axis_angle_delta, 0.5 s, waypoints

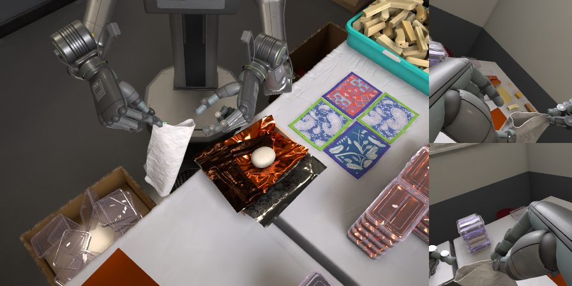R 831 -56 1157, 5 74 -67, 99 2 10, 0, tips 14 50 148, 22 61 150, 8 54 74, -12 51 67, -26 49 60. L 800 57 1127, 31 -88 -35, -94 -33 -1, 25, tips 18 -26 148, 18 -86 149, 8 -52 89, -12 -48 78, -26 -46 71. Camera 1337 61 1842, -55 2 -84, 1 100 2

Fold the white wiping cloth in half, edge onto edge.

right position: 0.0 0.0 0.0; thumb: 0.5 1.5 -0.5; index: 0.0 -1.5 -0.6; middle: 0.0 0.0 0.0; ring: 0.0 -0.1 0.0; little: 0.1 0.0 0.0
left position: 0.8 -3.4 -1.0; rotation: 0.70 0.41 -0.59 6.4; gripper: 2.6; thumb: 0.0 -0.1 0.0; index: 0.0 0.0 0.0; middle: 0.0 0.0 -0.1; ring: 0.0 0.0 0.0; little: 0.0 0.0 0.0
